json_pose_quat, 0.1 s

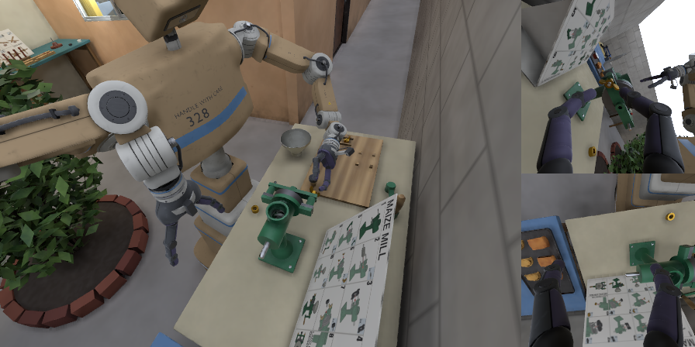R 329 -320 298, 0 0 -100, 0 100 0, 126, tips 0 -74 146, 0 74 147. L 442 41 165, 22 -98 -3, -35 -10 93, 34, tips 0 25 146, 0 -26 147. Base. Camera 656 -426 754, -48 50 -72, 81 58 -14
{"right": {"position": [0.329, -0.320, 0.298], "rotation": [0.001, 0.000, -1.000, 0.000], "gripper": 0.126, "thumb": [0.000, -0.074, 0.146], "index": [0.000, 0.074, 0.147]}, "left": {"position": [0.442, 0.041, 0.165], "rotation": [0.668, 0.714, -0.055, 0.203], "gripper": 0.034, "thumb": [0.000, 0.025, 0.146], "index": [0.000, -0.026, 0.147]}, "base": [0.000, 0.000, 0.000]}

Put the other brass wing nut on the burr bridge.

{"right": {"position": [0.329, -0.319, 0.299], "rotation": [0.000, 0.000, -1.000, 0.000]}, "left": {"position": [0.436, 0.076, 0.164], "rotation": [0.640, 0.743, 0.016, 0.194], "gripper": 0.032, "thumb": [0.000, 0.024, 0.146], "index": [0.000, -0.025, 0.147]}}
